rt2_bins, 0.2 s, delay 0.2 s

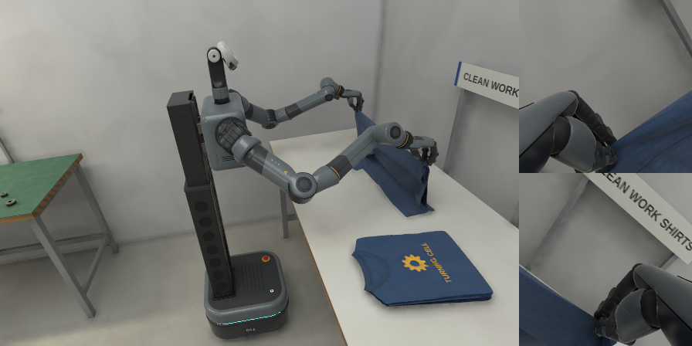R 767 -293 1046, 36 1 -93, 93 3 36, 0, tips 16 37 125, 24 52 125, 6 53 125, -13 48 121. L 755 306 1048, 37 1 -93, -93 -1 -37, 0, tips 16 -36 124, 24 -52 125, 6 -53 126, -13 -48 121. Base. Camera 94 -1243 1655, 5 86 -51, 99 -12 -11

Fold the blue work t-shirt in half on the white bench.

0 118 128 118 129 126 128 253 128 128 128 128 128 128 128 128 128 128 128 128 118 128 118 128 124 128 255 128 128 128 128 128 128 128 128 128 128 128 128 128 128 128
